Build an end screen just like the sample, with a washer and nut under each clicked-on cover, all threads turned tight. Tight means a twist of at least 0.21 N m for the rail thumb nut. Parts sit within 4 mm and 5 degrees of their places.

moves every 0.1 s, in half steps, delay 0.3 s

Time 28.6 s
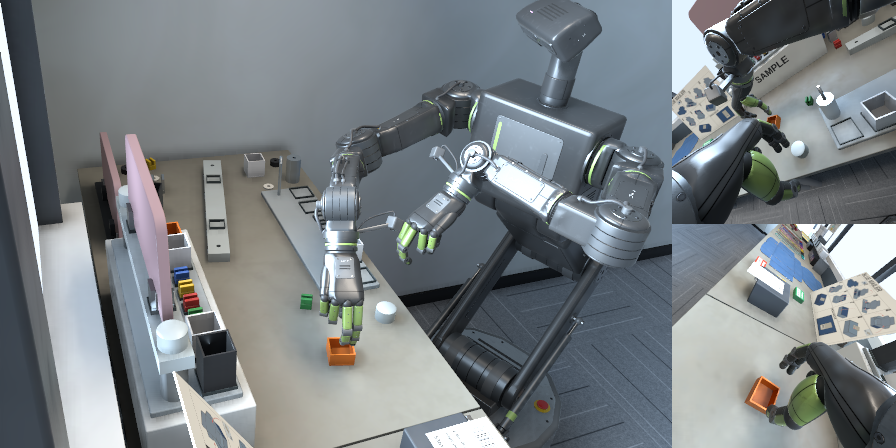C533 R524705477500600500512500401048t516518624i523582626m506581625r490540565l479540559e530662575 L561688521500600500583500556049t515485624i524421625m506421625r490460566l479461559e632641476

hold
hold
hold
hold
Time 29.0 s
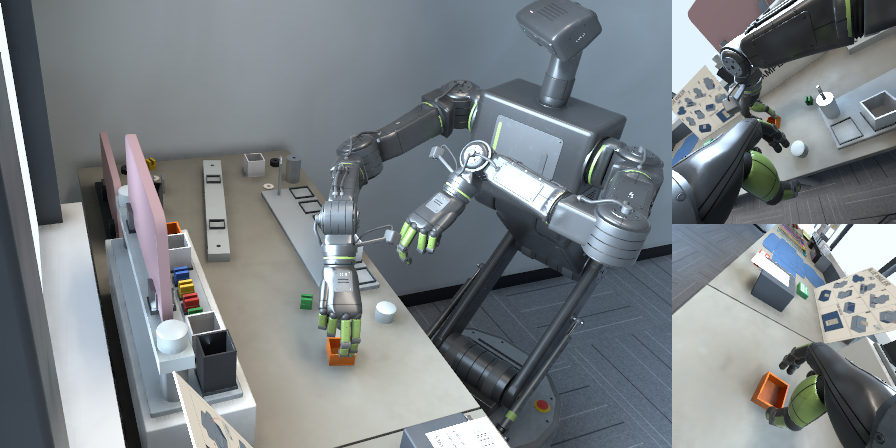C533 R524709476500600499512499401059t515510624i524584626m506584625r490540566l478540560e530665575 L561687521500600500583500556049t515485624i524421625m506421625r490460566l479461559e632641476

hold
L499498503
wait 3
R499510503
R498522504502498499500t500507500i500495500m500495500
R500528504
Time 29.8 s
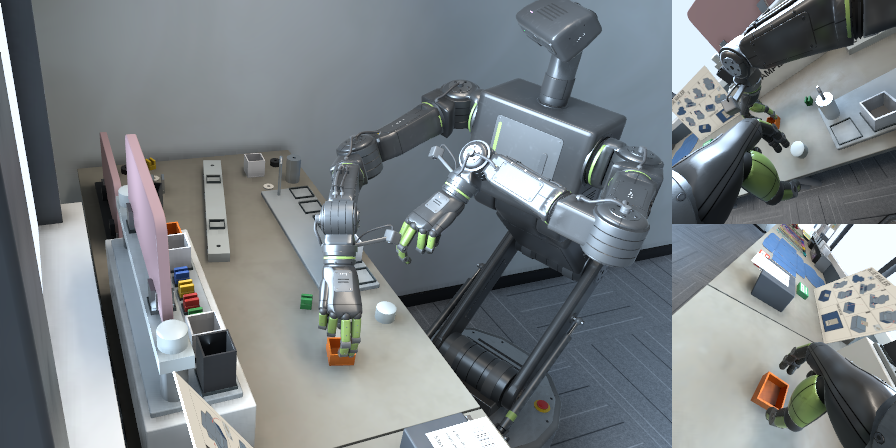C533 R524709477500600499512499401059t515510624i524584626m506583625r490540566l478540560e530665575 L560687521500600500583500556049t515485624i524421625m506421625r490460566l479461559e632641477

R501524502
R501514502t500504500i500495500m500495500
R501504502t500504500i500495500
Rt500499500i500494500m500496500
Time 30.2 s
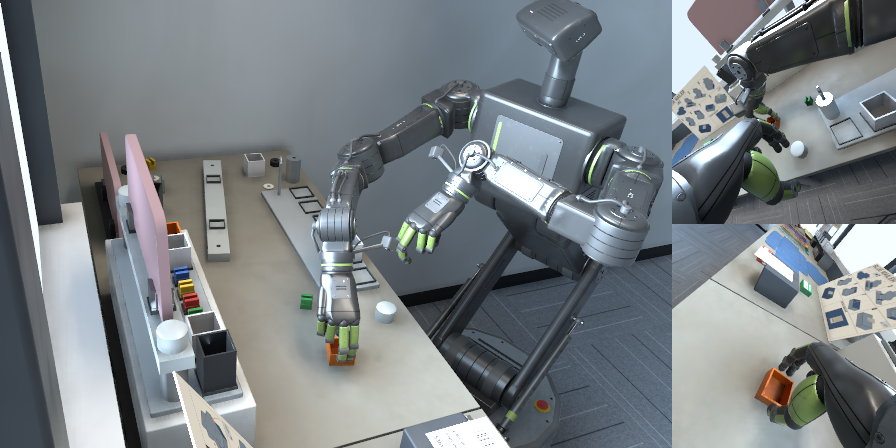C533 R524714477500600500513500401048t515516624i524579626m506579625r490540566l478540560e531667575 L560688521500600500583500556049t515485624i524421625m506421625r490460566l479461559e632641477

R501500502t500504500i500498500m500499500
Rt501513498i499495499m500496499r500500497l501500498 L501500502
Rt502522496i499492498m500493498
R501500502t502523496i499491498m500492498r500500497l501500497
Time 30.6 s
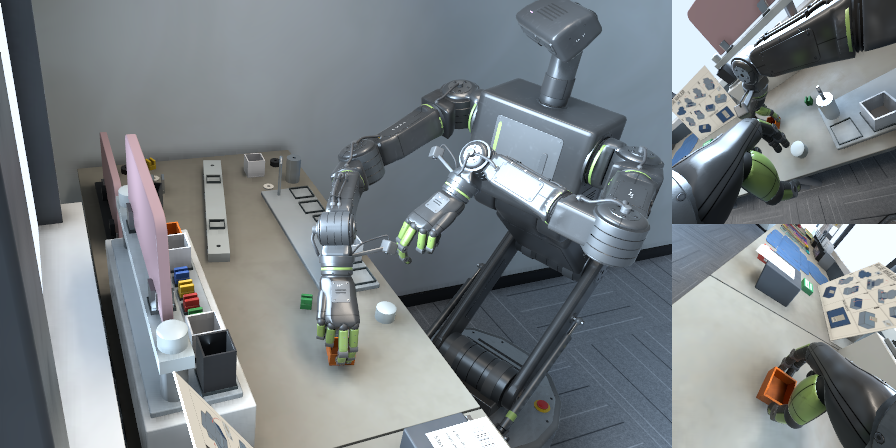C533 R524715477500600500513500401046t515515624i524575626m506576625r490540566l478540560e532667574 L560687521500600500583500556049t515485624i524421625m506421625r490460566l479461559e632641477

Rt502523495i499488498m500490497r500500497
R501494502r500500497l500500498
R501470502r500500497l500500498
R501436502r500500497l500500498e488466500
R501400502e486448499
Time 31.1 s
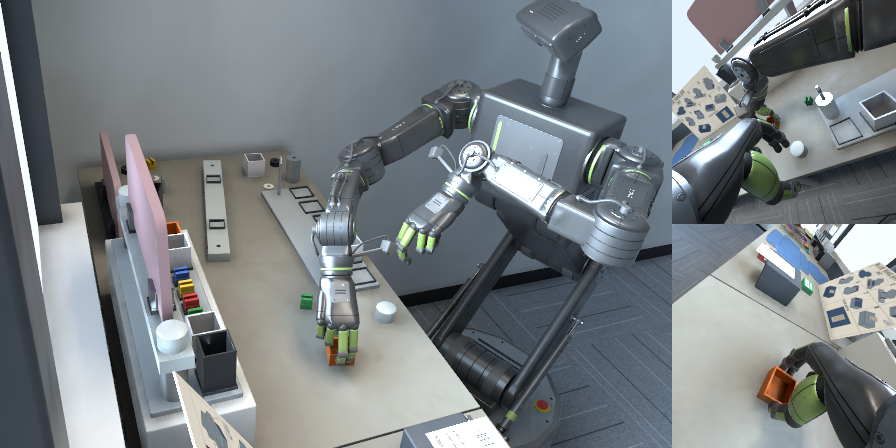C533 R524715477500600500513500401043t515518624i523576625m506576625r490540562l479540557e532667574 L560688521500600500583500556049t515485624i524421625m506421625r490460566l479461559e632641477

R501378506t501522495r500501497l500501498e487438501
R500372528
R494386557
R485422593500496500500r500501499l500501498 L501498502
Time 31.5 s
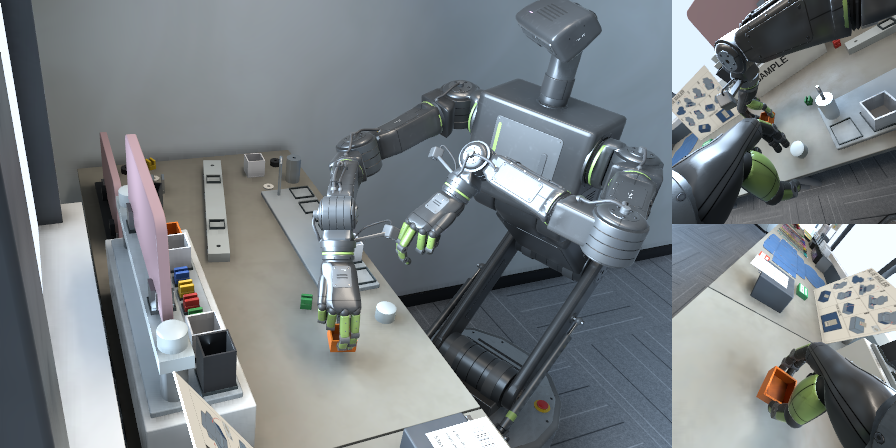C533 R524700477500600500513500401043t515518624i523576625m506576625r490540559l479540554e528658575 L560688521500600500583500556049t515485624i524421625m506421625r490460566l479461559e632641477

R482456618502492499500
R478482632502492499500
R479494633501492497500r499501499
R480500635501492497500e471510624
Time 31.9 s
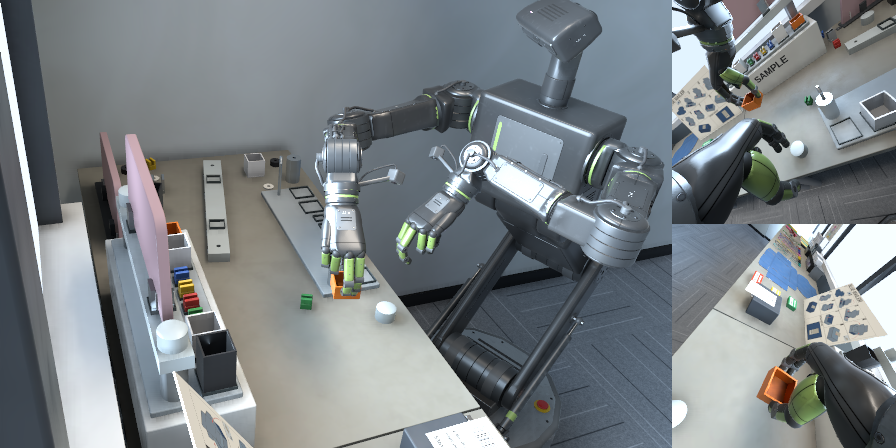C533 R522680491499600500515500401043t515518624i523576625m506576625r490541557l478541552e519653590 L561688521500600500583500556049t515485624i524421625m506421625r490460566l479461559e632641476

R482500634502492499500
R482500634502492499500
R480502635502494499500
R480500635502494499500
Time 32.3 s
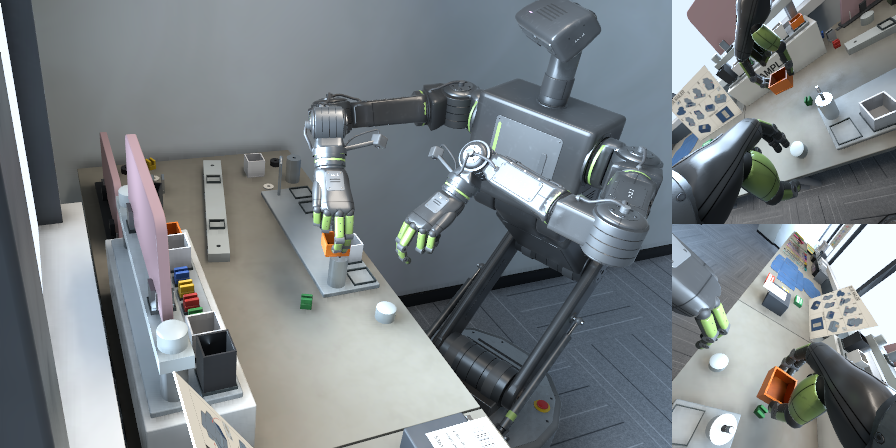C533 R517678520500600500520500402043t515518624i523576625m506576625r490542556l478542551e512655617 L560688521500600500583500556049t515485624i524421625m506421625r490460566l479461559e632641476

R482500634502492499500
R481500632502492499500
R479498633502492499500
R479498633501492497500
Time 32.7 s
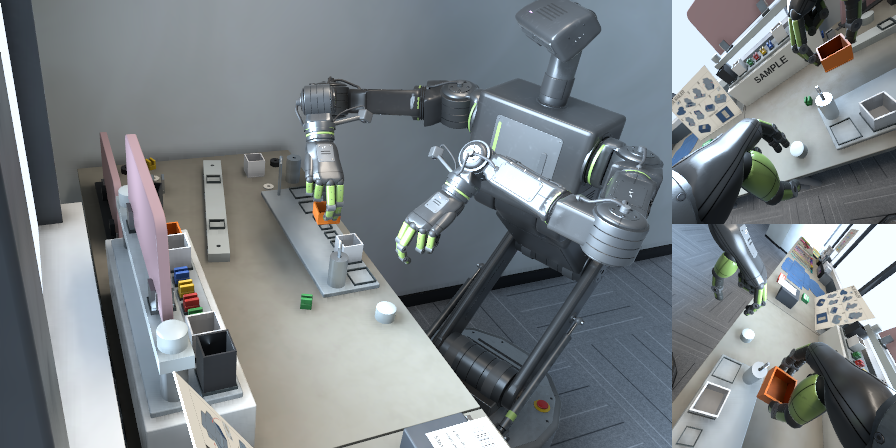C533 R512678549500600500525500403043t515518624i523576625m506576625r490542556l478542551e515655644 L560688521500600500583500556049t515485624i524421625m506421625r490460566l479461559e632641476

R481498632501492497500
R481500632502494499500
R479498633502494499500
R479500633502492499500e566458568
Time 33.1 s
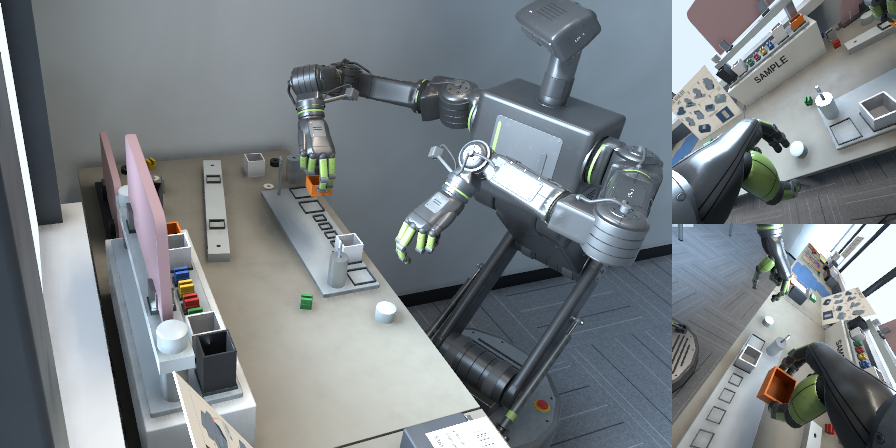C533 R508678574500600500530500405043t515518624i523576625m506576625r490542556l478542551e522651663 L560688521500600500583500556049t515485624i524421625m506421625r490460566l479461559e632641476

R482508630502492499500e566464556
R483534620500494500500 Le498494501
R486564601503494501500
R490594566
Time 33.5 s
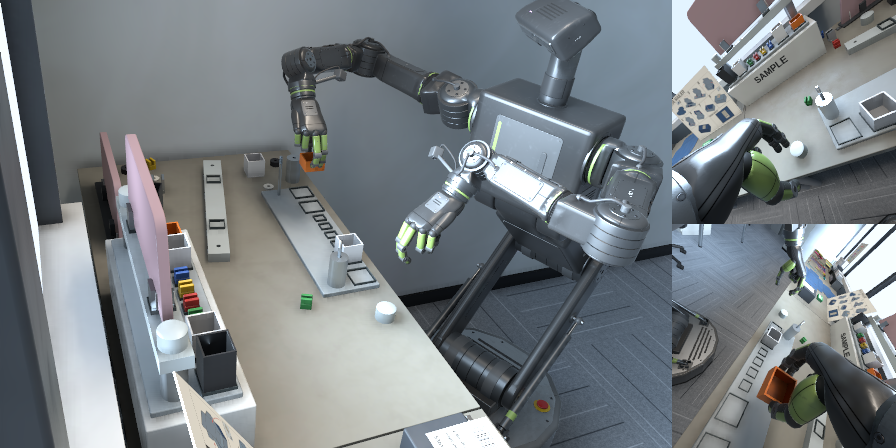C533 R503679606501600500536500407043t515518624i523576625m506576625r490542556l478542551e541638684 L560688521500600500583500556049t515485624i524421625m506421625r490460566l479461559e632641476

R495614531
R499602510
R501576502
R504540500
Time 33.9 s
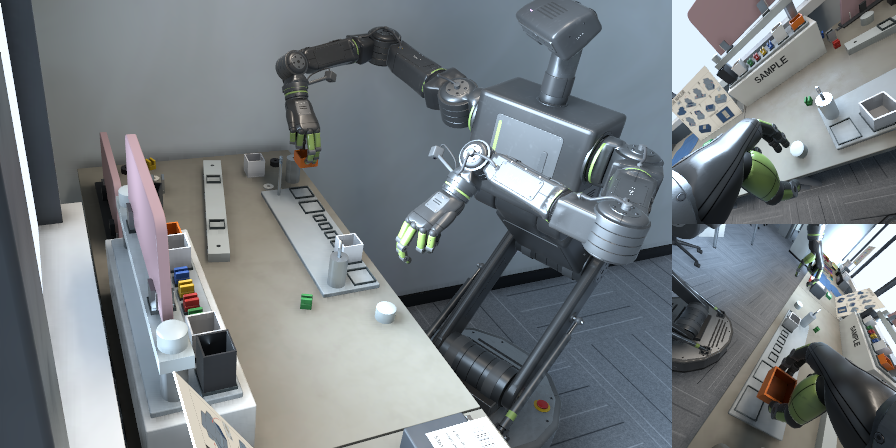C533 R500695625501600501539500408043t515518624i523576625m506576625r490542556l478542551e546635687 L560688522500600500583500556049t515485624i524421625m506421625r490460566l479461559e632640476

R504512500
R503500498
hold
Rt503522495r500501499
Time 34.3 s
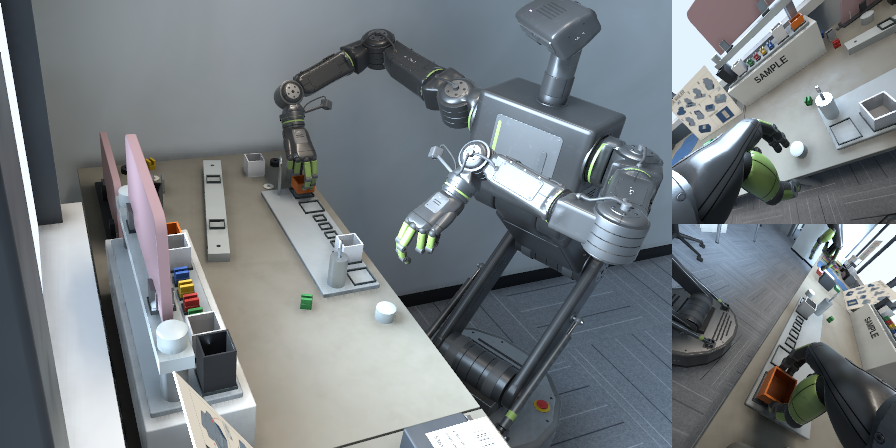C533 R499709625501600501539501408043t515518624i523576625m506576625r490542556l478542551e544636686 L560688521500600500583500556049t515485624i524421625m506421625r490460566l479461559e632640476

hold
hold
hold
R502496499
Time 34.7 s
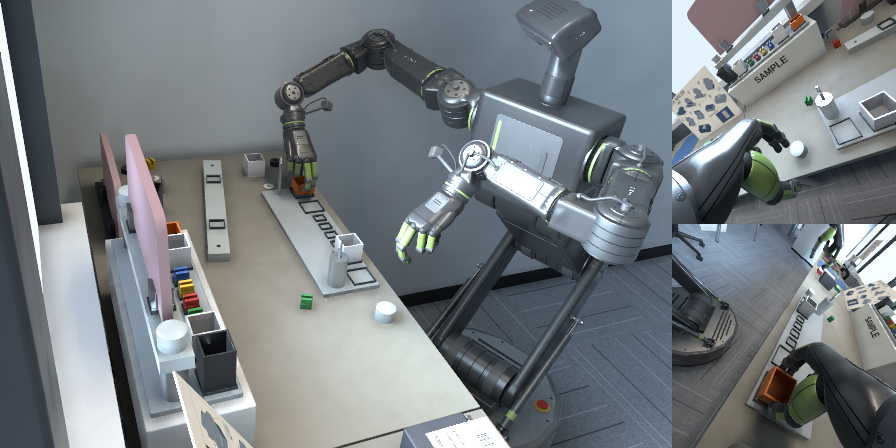C533 R500710625501600501539501408043t516518624i523576625m506576625r490543556l478542551e544636686 L560688521500600500583500556049t515485624i524421625m506421625r490460566l479461559e632640476

R501496497
hold
hold
hold
R500498500498498501500
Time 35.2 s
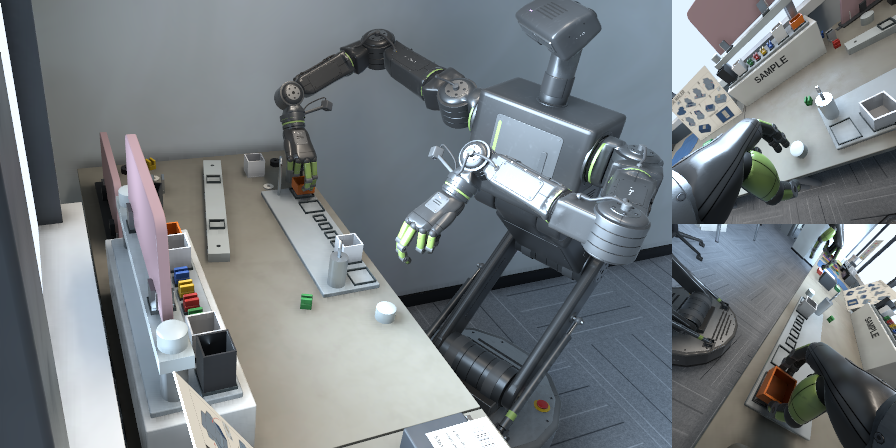C533 R499709625501600501539501408043t516518624i523576625m506576625r490543556l478542551e543636686 L560688521500600500583500556049t515485624i524421625m506421625r490460566l479461559e632640476

R498502501498496501500
R498508501
R500514500
R502510499t501522495
R502504499
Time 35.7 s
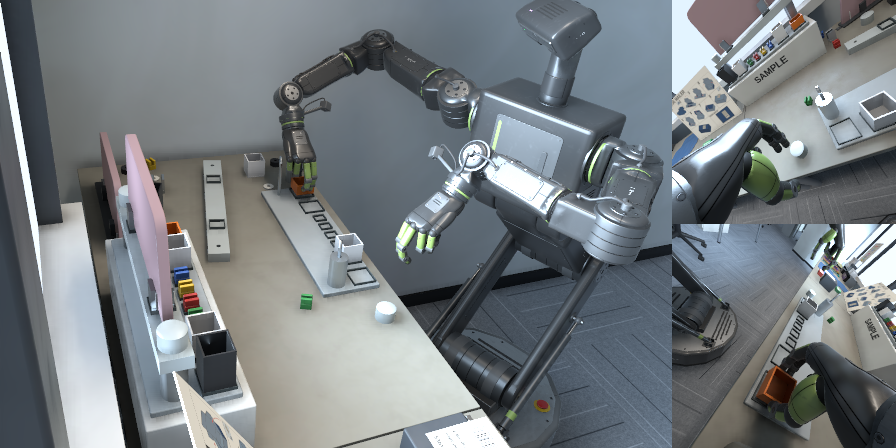C533 R499710625500600500540500408043t516518624i523576625m506576625r490543556l478542551e543637686 L560688521500600500583500556049t515485624i524421625m506421625r490460566l479461559e632640476

hold
hold
Rt500517497i500491499m500492499
Rt500506500i500497500m500497500
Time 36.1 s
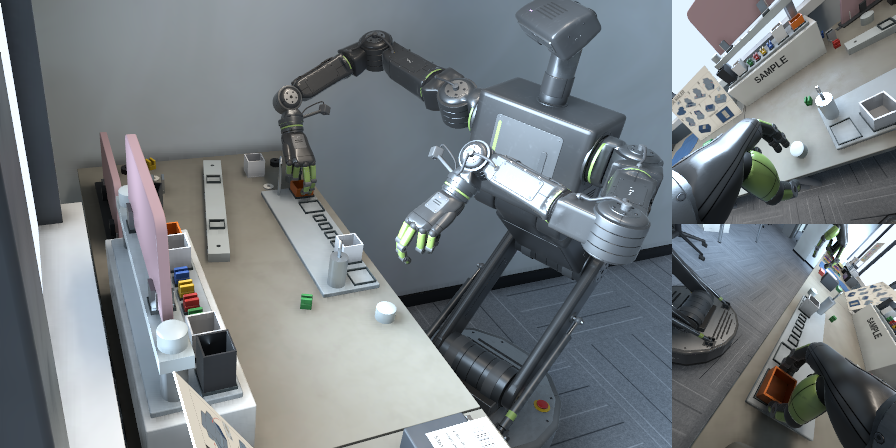C533 R499712625500600500540500408043t516518624i524576626m506576625r490543556l478542551e542637685 L560688521500600500583500556049t515485624i524421625m506421625r490460566l479461559e632640476

Rt500499500i500501500m500501500
Rt500497500i499503500m500503500
Rt500495500i500505500m500505500
Rt500494500i500506500m500507500r500498504l500499504
Ri500504500m500504500r500499504l500499503
Rt500498500r500498507l501498506
R502492499l501499503
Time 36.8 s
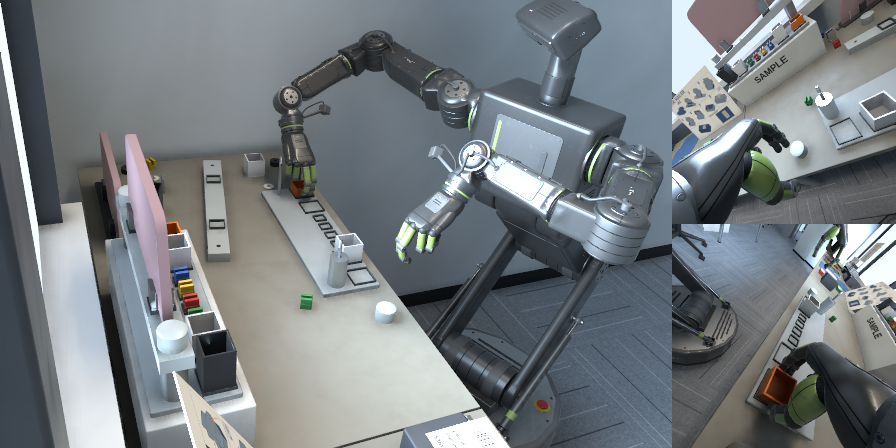C533 R499712625500600501540500408053t516513625i524581626m506581625r490542556l478541552e542637685 L560688521500600500583500556049t515485624i524421625m506421625r490460566l479461559e632640476

R502470499r500500504l500500503
R502440499t499499500i500501500m500501500r500500502l500500502
R499406503r500500502
R492388507500502500500e515498510
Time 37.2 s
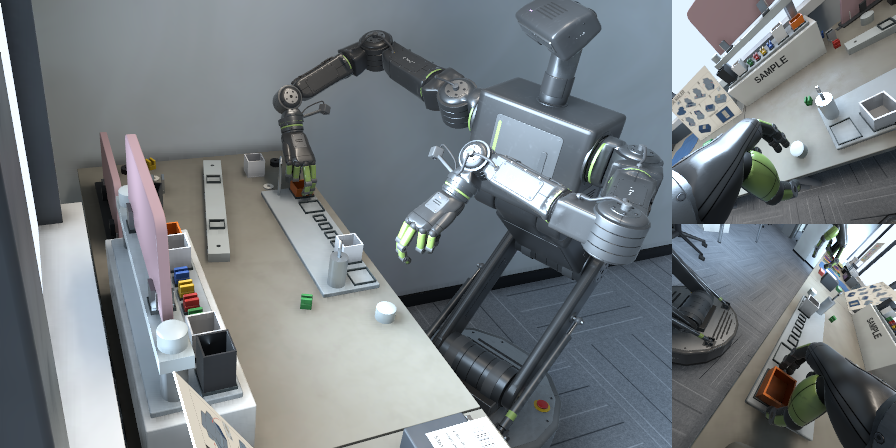C533 R499710625500600500540500408057t516511625i523583626m506583625r490541563l478540557e543637686 L560688521500600500583500556049t515485624i524421625m506421625r490460566l479461559e632640476

R481402518500512500500r500500502l501500501
R469430526499524498500
R467456527499540498500
R470474525500552500500
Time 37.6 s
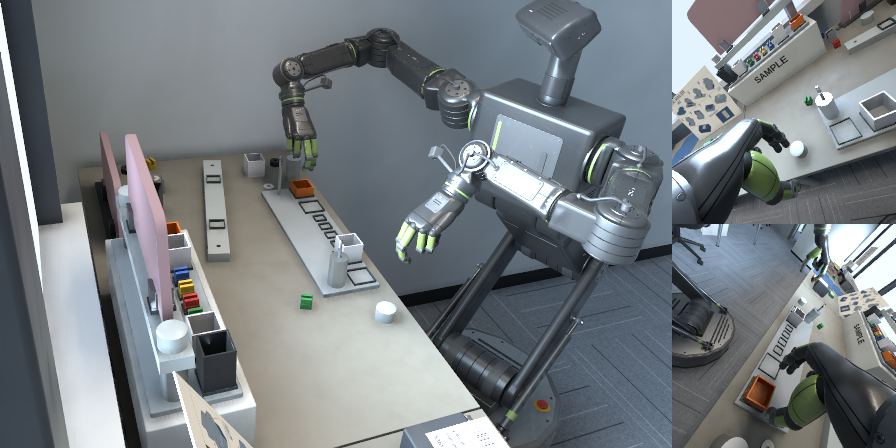C533 R497690627500600500537500407059t515510625i523584626m506584625r490541565l478539559e546635688 L560688521500600500583500556049t515485624i524421625m506421625r490460566l479461559e632641476

R474484523501556502500
R472488524501556502500
R467490527500556500500
R464494529500558500500
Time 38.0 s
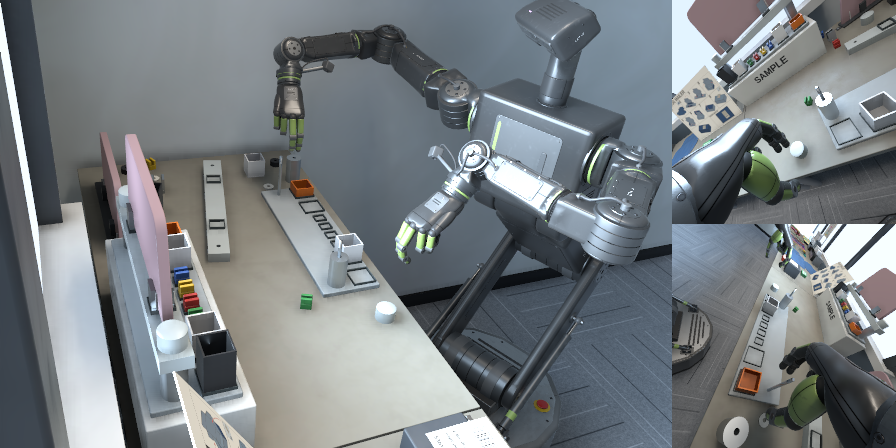C533 R490683633501600500503500400059t515510625i523584626m506584625r490541566l479539559e551632691 L560688522500600500583500556049t515485624i524421625m506421625r490460566l479461559e632640476

R463496531501558502500
R463498531501556502500
R464500529501556502500
R465502528500558500500
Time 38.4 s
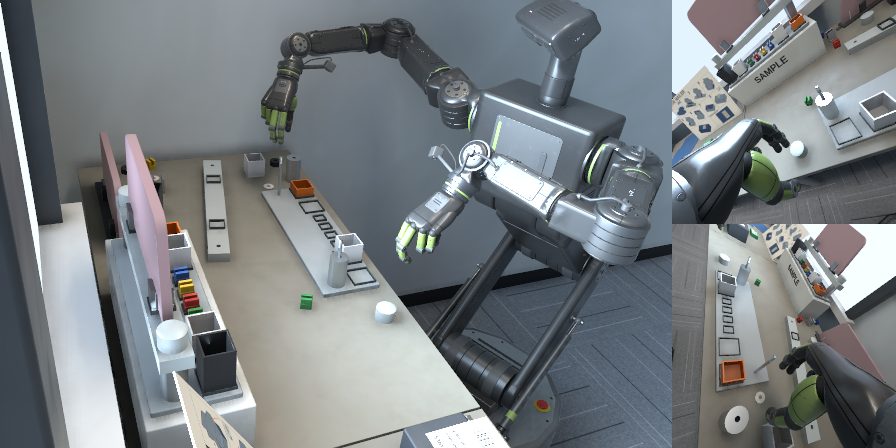C533 R482682639501600500461500408059t515510625i523584626m506584625r490541566l479539559e556628692 L560688522500600500583500556049t515485624i524421625m506421625r490460566l479461559e632640476

R469506526500558500500
R472510524501558502500
R475512520501558502500
R476518519499554503500
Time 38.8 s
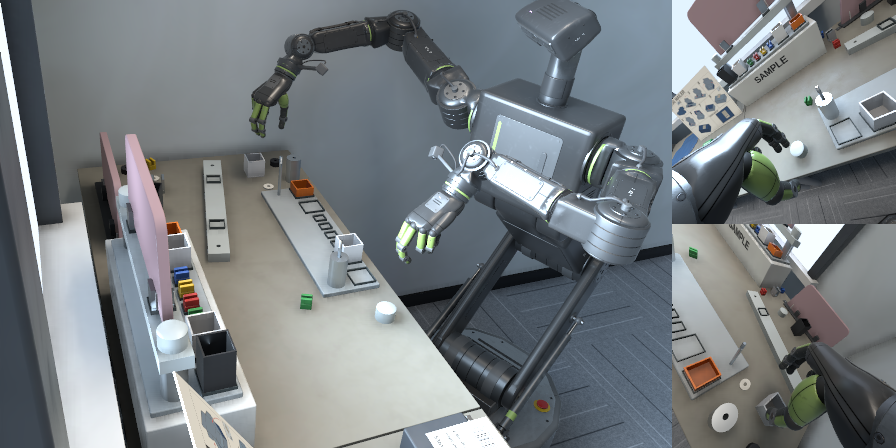C533 R474683645501600500429500429059t515510625i523584626m506584625r490541566l479539559e558624692 L560688522500600500583500556049t515485624i524421625m506421625r490460566l479461559e632640476

R471546522499536503500
R469574526500518500500e459518485
R478580518e459528490
R492566507
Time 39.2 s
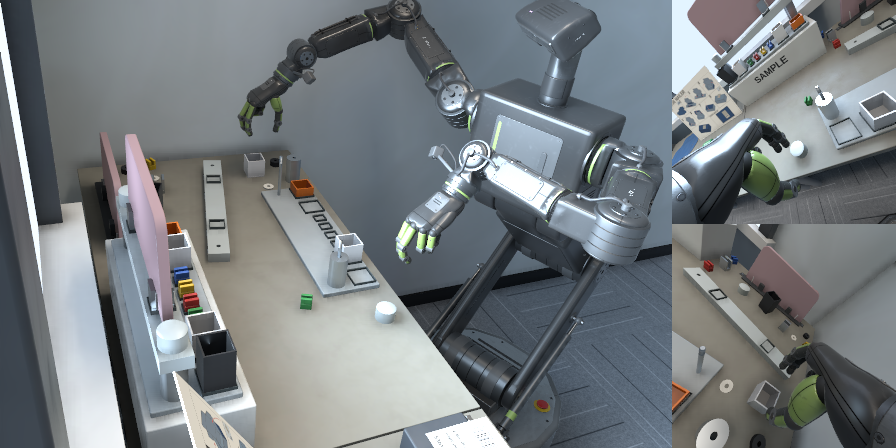C533 R467689650499600500407499464059t515510625i523584626m506584625r490541566l479539559e556614687 L561688521500600500583500556049t515485624i524421625m506421625r490460566l479461559e632640476

R501538502
R504514500
hold
hold
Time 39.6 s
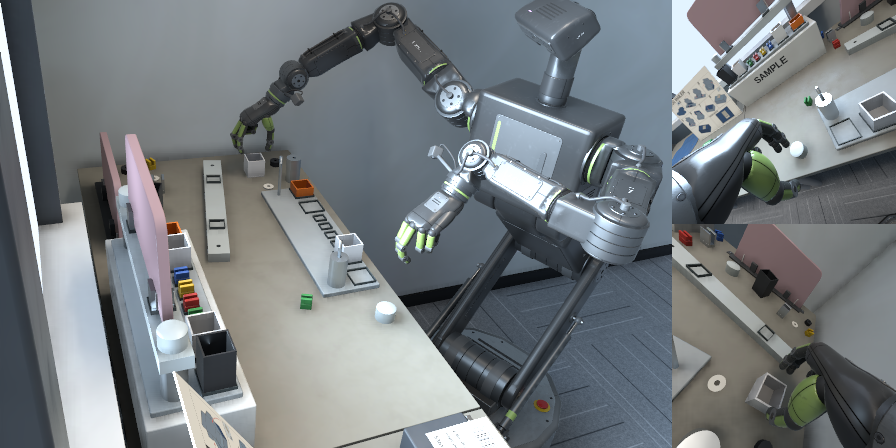C533 R464704653500600499406500466059t515510625i523584626m506584625r490541566l479539559e549619685 L560688522500600500583500556049t515485624i524421625m506421625r490460566l479461559e632640476

hold
R503512498
R505526497499500503500t500505500i500496500m500495500
R505534497
R503532498i500496500m500495500
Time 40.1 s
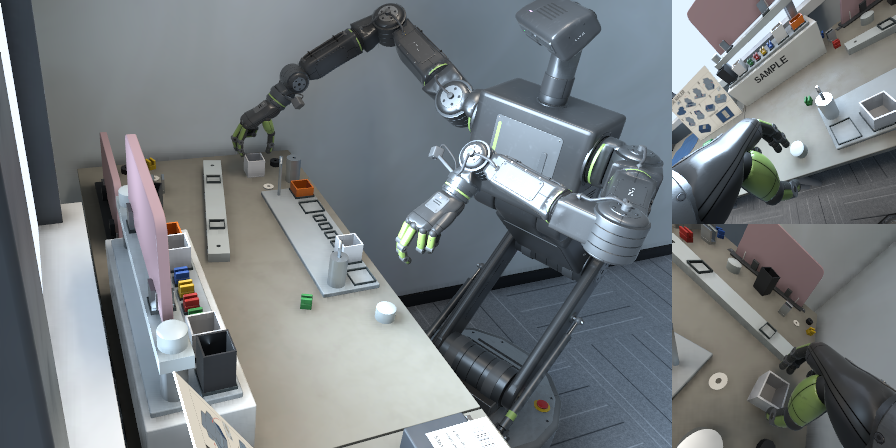C533 R464704653500600500406500466059t515510625i523584626m506584625r490541566l479539559e549619685 L560688522500600500583500556049t515485624i524421625m506421625r490460566l479461559e632640476

R502520499t500504500i500495500m500495500
Rt500504500i500495500m500495500
Rt500504500i500495500m500495500
R502498499t500499500i500494500m500501500
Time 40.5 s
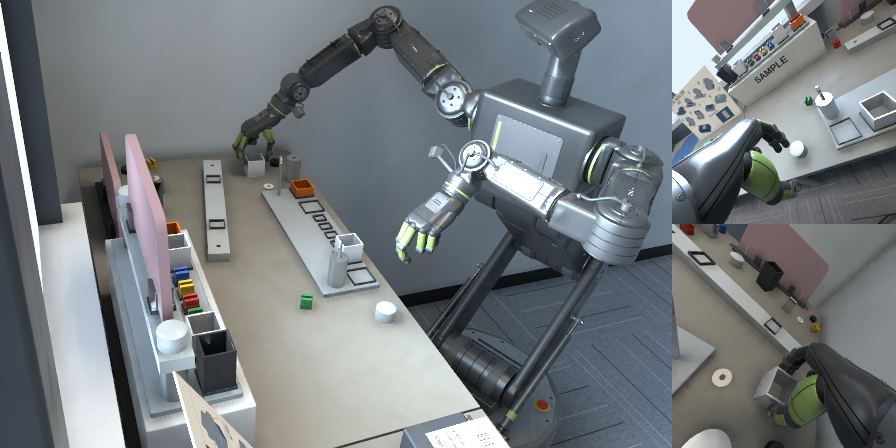C533 R465711652499600499406499466051t515514625i523580626m506579625r490541566l479539559e547621684 L560688522500600500583500556049t515485624i524421625m506421625r490460566l479461559e632640476

Rt501507499i500496499m500497499r500500499
Rt501517497i499493498m500493498r500500497l500500497
Rt502524495i499491498m500490497
Ri499490498r500500497
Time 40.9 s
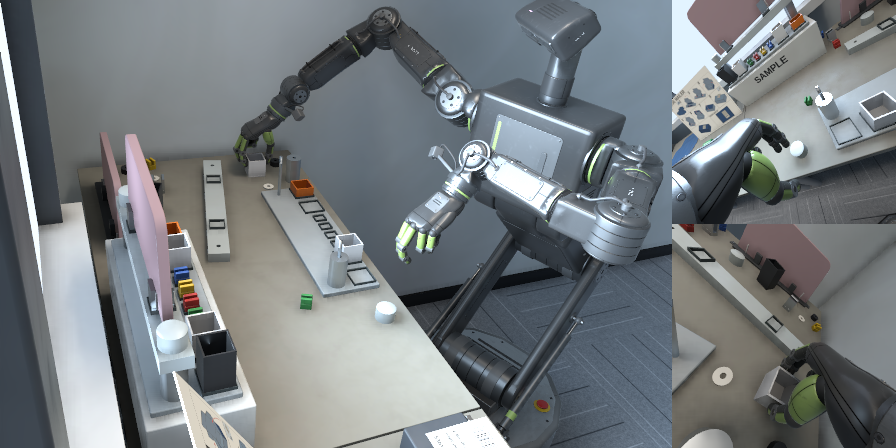C533 R465712652499600499406499466046t515514625i524575626m506576625r490541566l479539559e546621684 L560688521500600500583500556049t515485624i524421625m506421625r490460566l479461559e632640476

R503492498t502522495i499488498m499489497r500500497l501501498
R503468498l501501498
R502438499r500500497l501501498
R502404499r500500497l500500498
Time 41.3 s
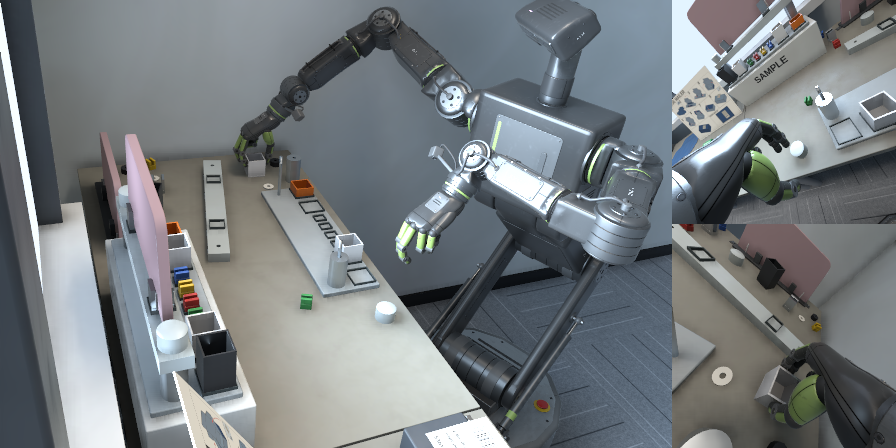C533 R465712653499600499406499466043t515517624i524575625m507575625r490541563l479540557e546621684 L560688521500600500583500556049t515485624i524421625m506421625r490460566l479461559e632640476

R504382495
R516378484r500501497l500500498
R528392469500494500500
R534424463502474499500
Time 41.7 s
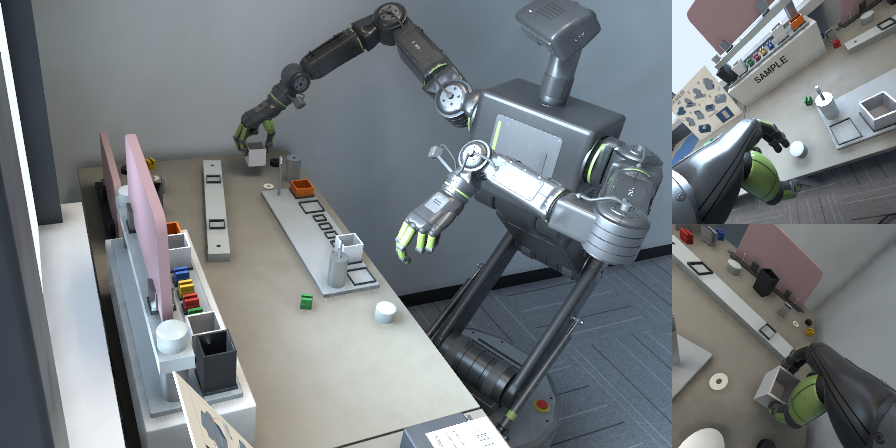C533 R465697652499600499406499466043t515517624i524575625m506575625r490541559l479541554e553615686 L560688522500600500583500556049t515485624i524421625m506421625r490460566l479461559e632640476

R532458464502454499500t501522496r500501499l500501499
R533480462499444498500
R540486458499442498500
R546490452500442500500r499501499
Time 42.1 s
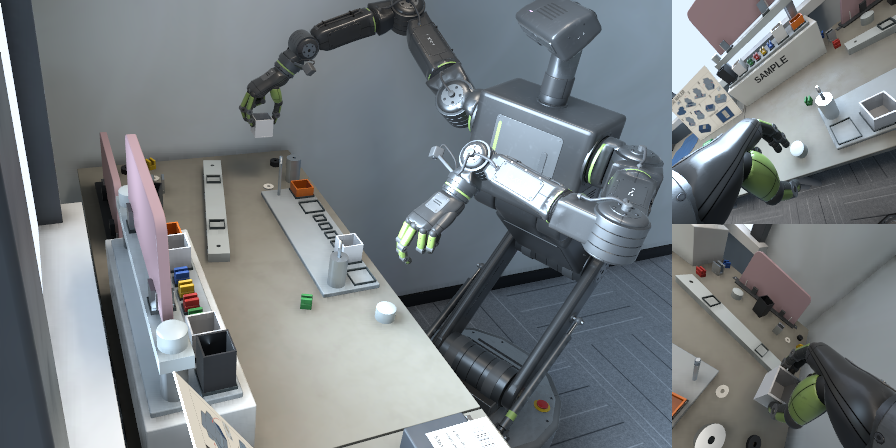C533 R471677646499600500411499455043t515517624i523575625m506575625r490541557l479541552e560614689 L561688521500600500583500556049t515485624i524421625m506421625r490460566l479461559e632640476

R549494445500442500500
R551496444499442498500e484524500
R551496444499442498500
R551498444500442500500
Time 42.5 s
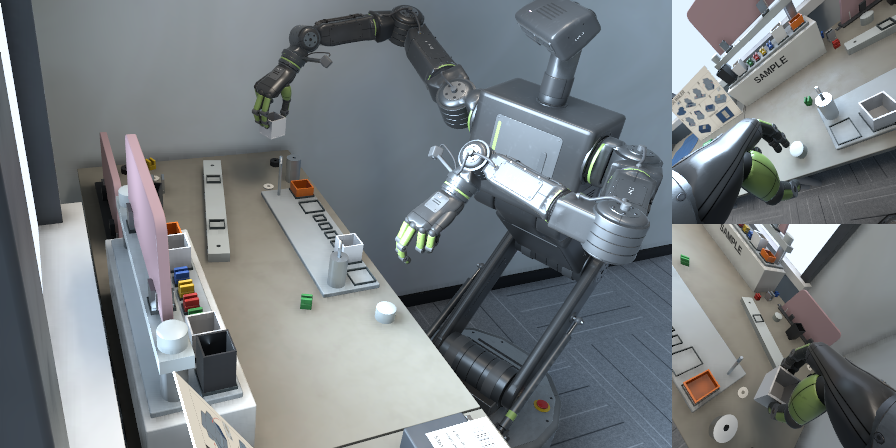C533 R479675637499600500438499421043t515517624i523575625m506575625r490542556l478542551e559623692 L560688522500600500583500556049t515485624i524421625m506421625r490460566l479461559e632640476

R551498444500442500500
R550500447500442500500
R547504449499442498500
R542510454499444498500
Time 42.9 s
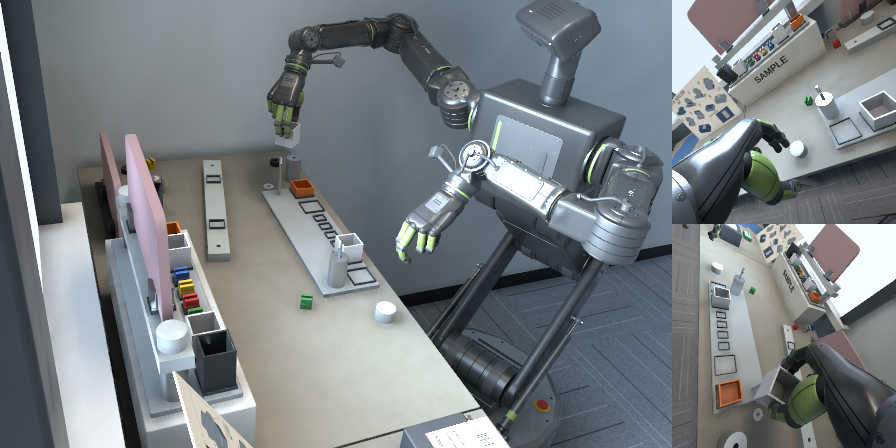C533 R490675625499600500477500403043t515517624i523575625m506575625r490543556l478542551e554628691 L560688522500600500583500556049t515485624i524421625m506421625r490460566l479461559e632640476

R538518459500446500500
R538534461500454500500
R536556462500468500500
R528586472500484500500
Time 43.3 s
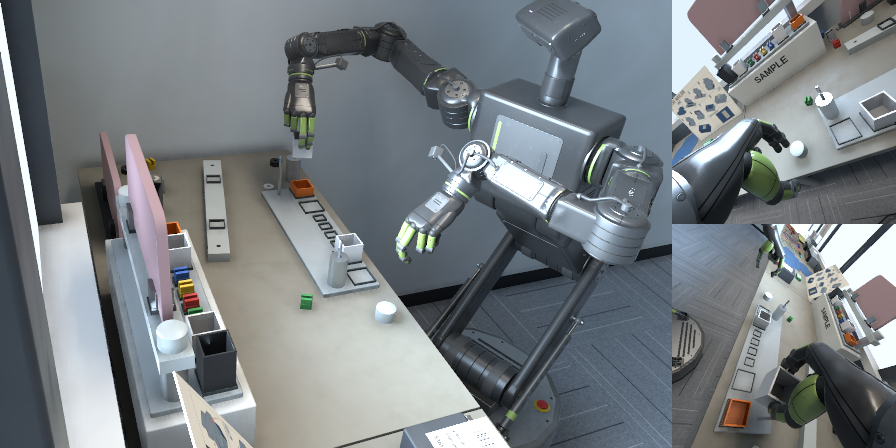C533 R500677615500600499520499402043t515517624i523575625m506575625r490543556l478542551e546634687 L560688521500600500583500556049t515485624i524421625m506421625r490460566l479461559e632640476

R516608484
R509598495
R504574500
R503538501
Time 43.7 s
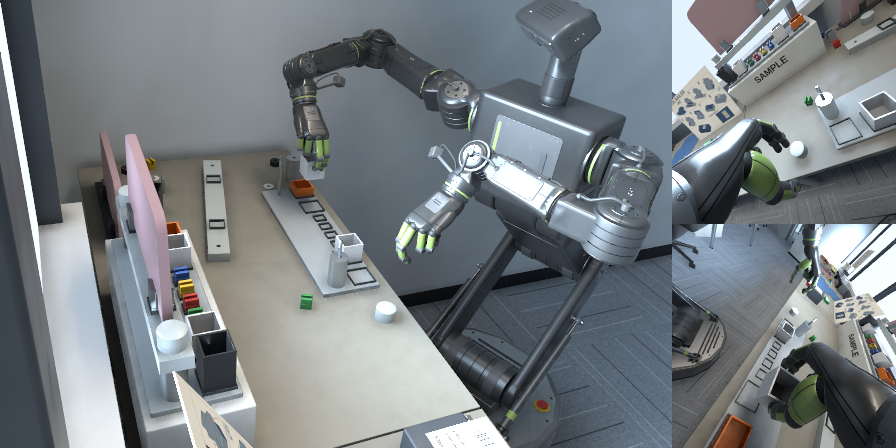C533 R506692608500600499540499408043t515517624i523575625m506575625r490543556l478542551e541636684 L560688521500600500583500556049t515485624i524421625m506421625r490460566l479461559e632640476

R502512499500500500500
hold
hold
hold
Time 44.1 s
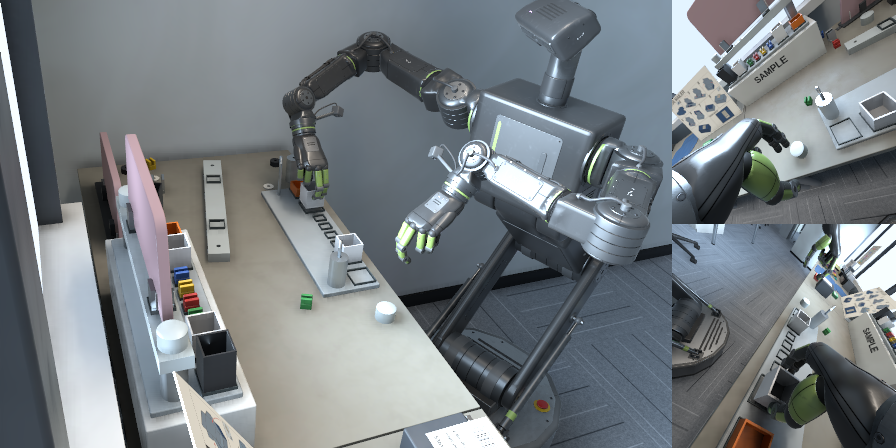C533 R506706608500600499540499408043t515517624i523575625m506575625r490543556l478542551e540638683 L560688521500600500583500556049t515485624i524421625m506421625r490460566l479461559e632640476

R504498502
R505502504498500501500
R504510502
R503514501
R502512499
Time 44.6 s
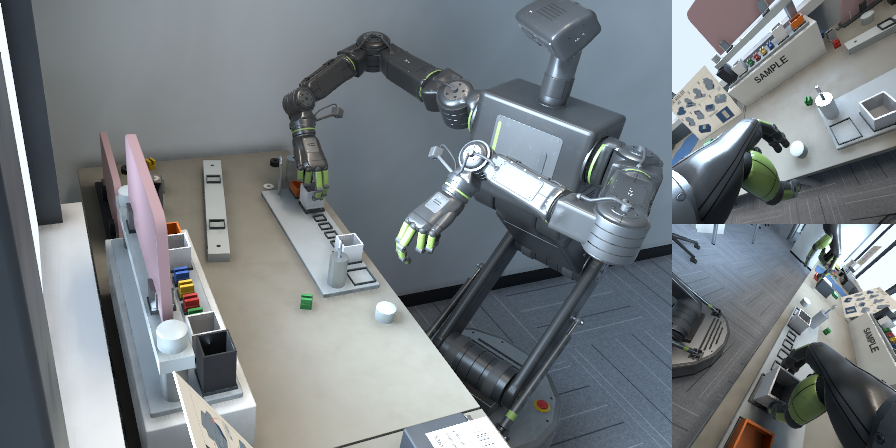C533 R507706608500600499540499408043t515517624i523575625m506575625r490543556l478542551e540637684 L560688521500600500583500556049t515485624i524421625m506421625r490460566l479461559e632640476

R502504499
hold
hold
hold
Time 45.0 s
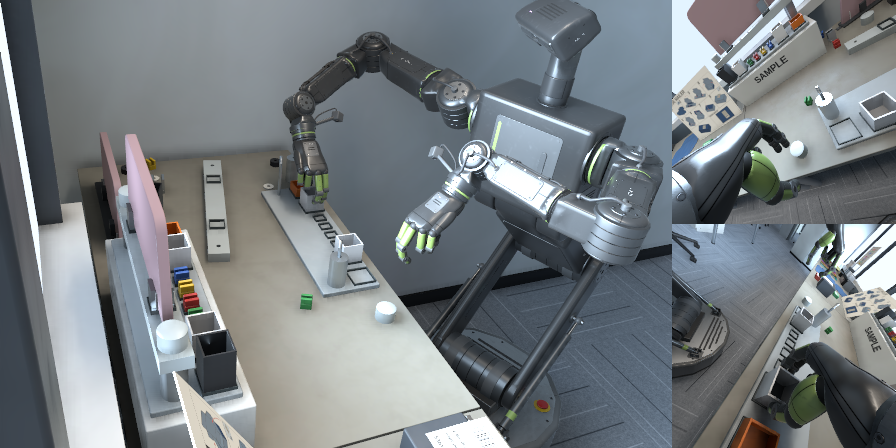C533 R507709608500600498540499408043t515517624i523575625m506575625r490543556l478542551e540638683 L560688521500600500583500556049t515485624i524421625m506421625r490460566l479461559e632640476

hold
hold
R503500501
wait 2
Rt501511498i499494499m500495499
Rt501500500i500499500m500499500
Rt500498500i500502500m500502500
Rt500496500i500504500m500504500
Rt500494500i500508500m500507500r500499502l500499502
Rm500507500r500499504l500498504
Rt500498500i500504500m500504500l500499503
Rr500499506l501498503
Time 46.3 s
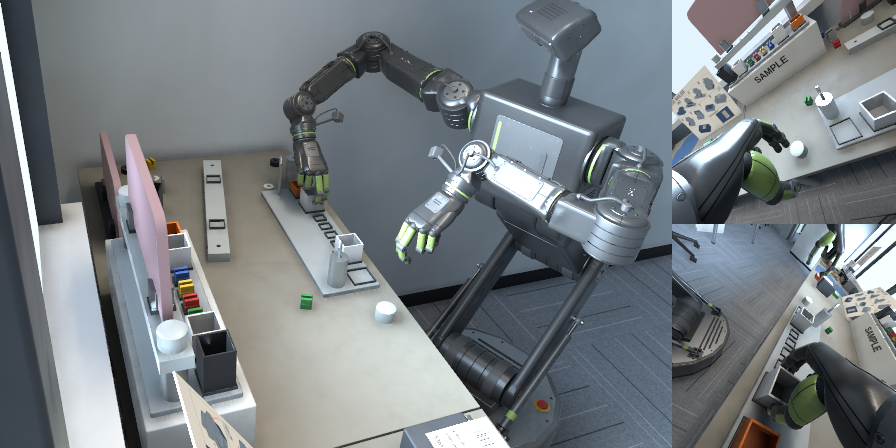C533 R507709608500600499540499408049t514514624i523578625m506578625r490543556l478542551e540638683 L560688521500600500583500556049t515485624i524421625m506421625r490460566l479461559e632640476

R502484499l501498503
R502460499r500499505l501499503
R495438512r500500502
R488426535r500500502l501500501
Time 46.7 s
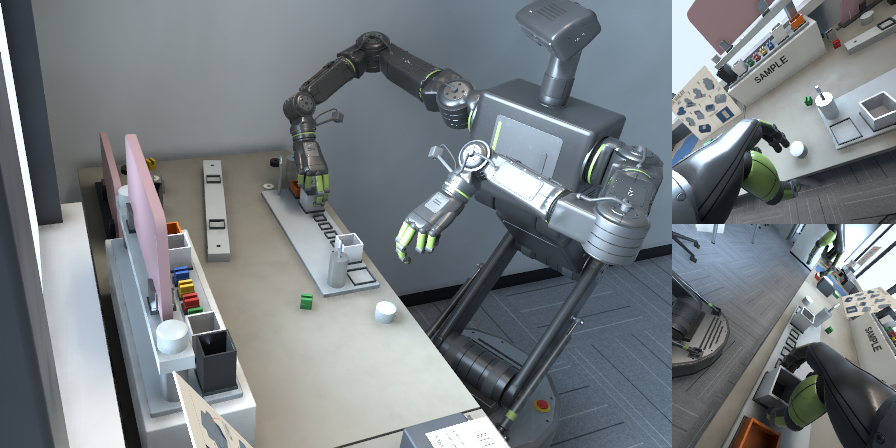C533 R507709608500600499540499408058t514510624i523583625m506583625r490541562l478539556e540637683 L560688521500600500583500556049t515485624i524421625m506421625r490460566l479461559e632640476

R478434562t501503500i500499500m500499500l500501502
R469458588t501510500i500496500m500496500r500500499l500501500
R462480604500502500500t501503500i500498500m500499500r500499500l500501501
R460494610t501511499i500494499m500494499r500500498l501500499
